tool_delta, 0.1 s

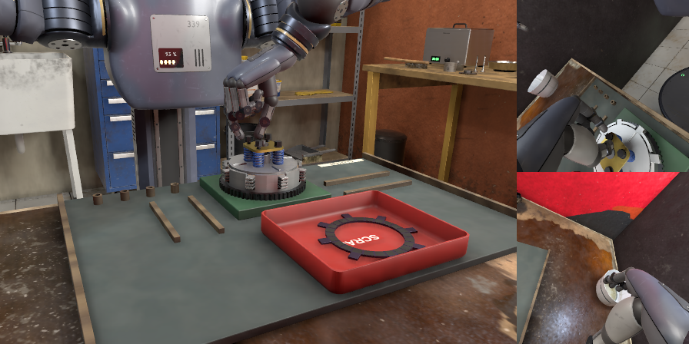R -341 -29 506, 0 100 0, 1 0 -100, 96, tips 15 -12 123, 21 106 124, 4 106 125, -13 107 122, -28 104 102. L -12 154 677, 1 100 0, 99 -1 16, 5, tips 15 -33 124, 16 -62 125, 7 -43 69, -10 -40 60, -22 -40 55. Camera 268, 1 31 95, 100 -2 0

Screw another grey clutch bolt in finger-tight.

R500500500 L500499499501500455501t500500499i500499500m500500505r500500502l501501503
